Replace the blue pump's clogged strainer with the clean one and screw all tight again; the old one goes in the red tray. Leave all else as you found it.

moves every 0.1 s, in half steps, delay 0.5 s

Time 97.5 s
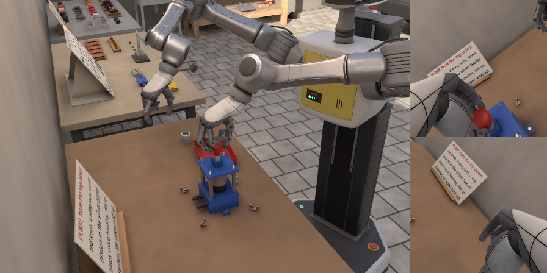C530 R456653546500600500425500433042t512511630i516591631m506547580r489543571e486584648 L502647487501600500594499535029t515473634i526427635m507428635r489457570e610584464

L503454500t503466487r500499497
L503450500t503466487r500499497
L503452500t503466487
L503468500t503466487r500499498
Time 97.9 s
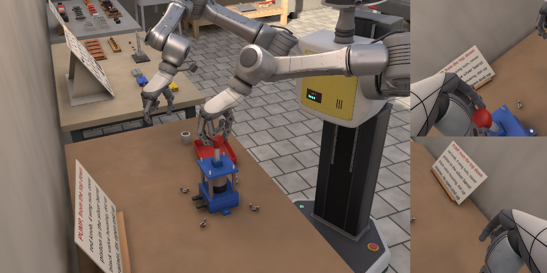C530 R456653546500600500425500433042t512511630i516591631m506547580r489543571e486584648 L502640487500600500594500535028t515472634i526428635m506429635r489457566e611580465

L504488501t503466487i497518494
Lt503466487r500498499
Lt503466487
Lt503466487
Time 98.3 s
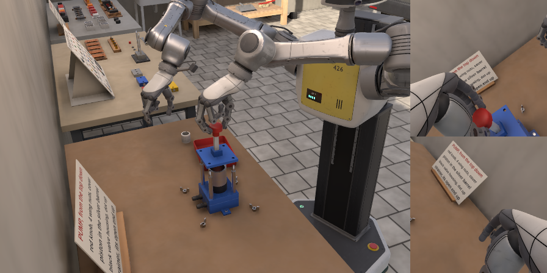C530 R456653546500600500425500433042t512511630i516591631m506547580r489543571e486584648 L502630487500600500594500535028t515472634i526428635m506428635r489455562e612576467

Lt503466487
Rt500498502i501503502m500500505r500500501 Lt503466487
Rt498492504i503510504m499502522r499499514 Lt503466487
Rt497485504i506515504m499524544r498509540 Lt503466487
Rt497485501i506513502m500557547r497548556 Lt503466487
Rt498488499i505510499m501559529r498566542 Lt503466487
Rr500556516 Lt503466487
